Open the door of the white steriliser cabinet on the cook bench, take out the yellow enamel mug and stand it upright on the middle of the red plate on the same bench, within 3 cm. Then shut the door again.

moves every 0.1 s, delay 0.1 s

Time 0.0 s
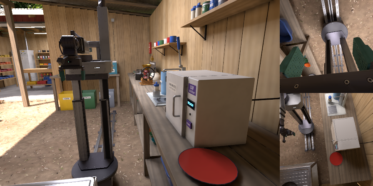C513 R412527464500600499401500489094e407479488

hold
B495500500
B483500500
B467500500
B454500500
B446500500
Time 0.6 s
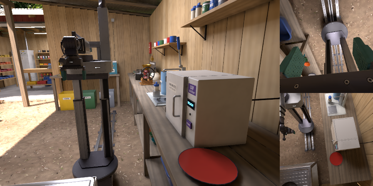C513 R411528472500600499401500489094e407479495

B445500500
B449500500
B461500500
B477500500
hold
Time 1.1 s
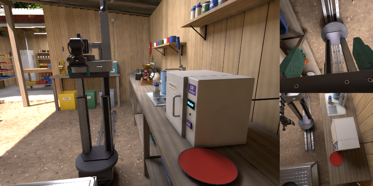C513 R408527499500600499401500489094e404479521

hold
hold
hold
hold
hold
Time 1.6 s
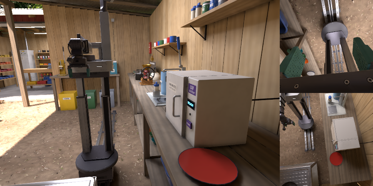C513 R408527498500600499401500489094e403479523

hold
R510500496497497499460
R520500491494493498460
R529499486491489498460
R535498483489487498500
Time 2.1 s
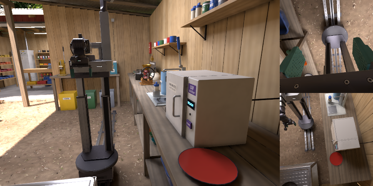C513 R414527496501600494402500482089e406479523

R539497482488486496460
R540496481488486495465
R540495481488486495500
R540494481488486494500
R540493482488485493500
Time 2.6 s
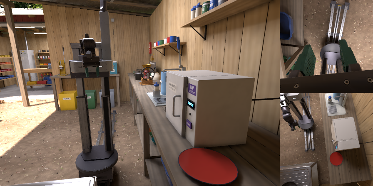C513 R434525486512596474409500458044e418479522

R541492482489485493500
R541491482489486493500
R541490482490486492500
R542489482490485491500
R541488483491485490500
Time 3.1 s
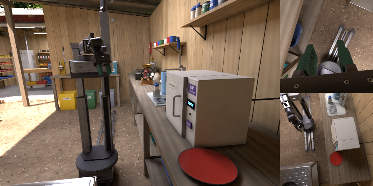C513 R455521476532587462423500436040e429479518

R541487483491485490500
R542486483491485490500
R542486483492486489500
R541485484493486489500
R540484484493486488500
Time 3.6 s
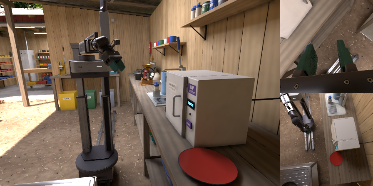C513 R477515467556574461443500418040e438479509

R540483484493485488500
R541482484494485487500
R542481485495485487500
R541481485495486487500
R540480485496486487500
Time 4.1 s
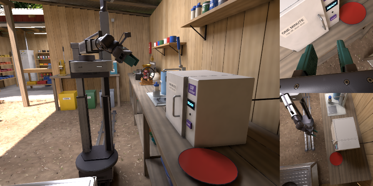C513 R501505458580554473468500405040e450479493

R538480486497486487500
R535481487497487487500
R529483489498489489500
R522486492499492491500
R512492495500495495500
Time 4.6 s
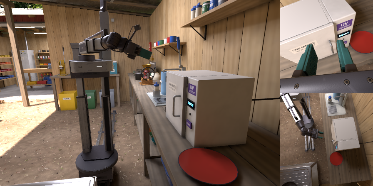C513 R517497452592537489489500401040e460479479

hold
R500499500
hold
hold
R500502500
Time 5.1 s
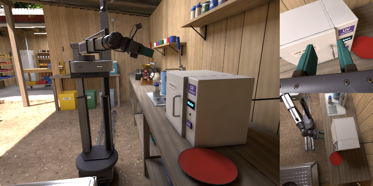C513 R518496452593535491490500400040e461479477

R500506500e500507500
R500512500e500512500
R500517500e500517500
R500521500e500520500
R500524500e500522500
